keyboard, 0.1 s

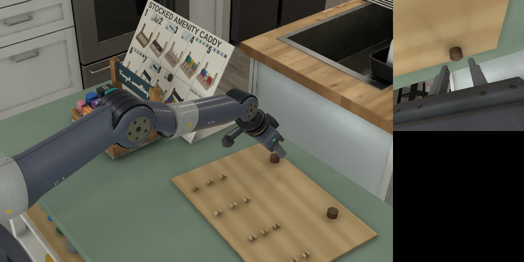R 215 912 1184, 49 82 30, -53 0 85, 39. Base. Camera 963, 0 59 81, 100 0 0

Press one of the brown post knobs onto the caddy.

> f7
